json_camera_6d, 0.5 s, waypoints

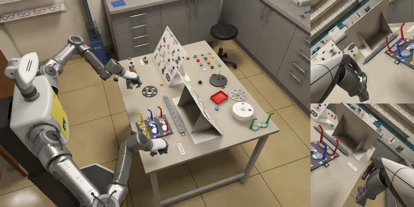R 21 267 1306, 7 67 74, 90 -35 24, 12, tips 16 31 122, 18 71 123, 7 46 80, -11 43 71. L -144 -108 1656, 7 67 74, -98 18 -7, 12, tips 16 -31 122, 18 -71 124, 7 -47 80, -10 -43 71. Base. Camera 1298, -7 -67 -74
{"right": {"position": [0.021, 0.267, 1.306], "rotation": [-0.421, -0.655, 0.628, 0.905, -0.353, 0.238], "gripper": 0.012, "thumb": [0.016, 0.031, 0.122], "index": [0.018, 0.071, 0.123], "middle": [0.007, 0.046, 0.080], "ring": [-0.011, 0.043, 0.071]}, "left": {"position": [-0.144, -0.108, 1.656], "rotation": [0.182, 0.718, -0.672, -0.981, 0.182, -0.071], "gripper": 0.012, "thumb": [0.016, -0.031, 0.122], "index": [0.018, -0.071, 0.124], "middle": [0.007, -0.047, 0.080], "ring": [-0.010, -0.043, 0.071]}, "base": [0.000, 0.000, 0.000]}

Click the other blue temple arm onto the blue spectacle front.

{"right": {"position": [0.022, 0.267, 1.306], "rotation": [-0.421, -0.655, 0.628, 0.905, -0.353, 0.238], "gripper": 0.012, "thumb": [0.016, 0.031, 0.122], "index": [0.018, 0.071, 0.123], "middle": [0.007, 0.047, 0.080], "ring": [-0.011, 0.043, 0.071]}, "left": {"position": [-0.145, -0.109, 1.656], "rotation": [0.175, 0.721, -0.671, -0.983, 0.171, -0.072], "gripper": 0.012, "thumb": [0.017, -0.031, 0.122], "index": [0.018, -0.071, 0.124], "middle": [0.007, -0.047, 0.080], "ring": [-0.011, -0.043, 0.071]}, "base": [0.000, 0.000, 0.000]}
